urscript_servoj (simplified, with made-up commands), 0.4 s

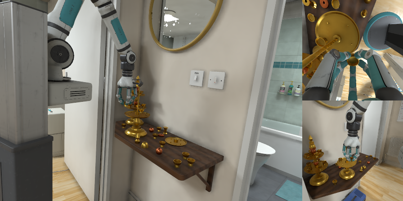R joints 15 11 133 3 32 -140, 435 -93 198, 6 2 -100, -52 85 -2, 27, tips 0 -21 147, 20 -6 146, 13 18 147, -12 18 146, -19 -6 146. Torso joints 732. Base. Camera -397 -694 384, 87 46 -16, 48 -87 9
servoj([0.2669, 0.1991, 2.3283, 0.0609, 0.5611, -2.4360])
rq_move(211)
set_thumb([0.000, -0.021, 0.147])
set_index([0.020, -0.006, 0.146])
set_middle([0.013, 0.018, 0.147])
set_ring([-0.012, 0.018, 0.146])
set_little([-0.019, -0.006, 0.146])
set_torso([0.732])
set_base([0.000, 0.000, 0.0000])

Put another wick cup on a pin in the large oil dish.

servoj([0.3243, 0.2956, 2.2695, 0.0827, 0.5574, -2.5229])
rq_move(235)
set_thumb([0.000, -0.011, 0.141])
set_index([0.008, -0.003, 0.140])
set_middle([0.004, 0.005, 0.140])
set_ring([-0.006, 0.008, 0.141])
set_little([-0.007, -0.002, 0.140])
